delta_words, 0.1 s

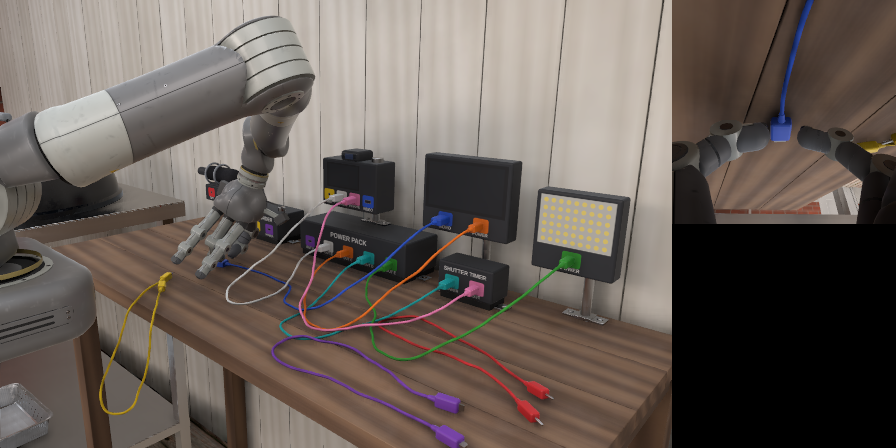R -236 371 1131, -36 93 7, -41 -8 -91, 25, tips 0 -25 158, 30 125 157, 0 22 160, -30 125 157. Base. Camera 392, 0 25 97, 100 0 0

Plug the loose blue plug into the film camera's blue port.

R down 11 tipaway 0 close 1t500500499i500500500m500499500r500500500 B500500500
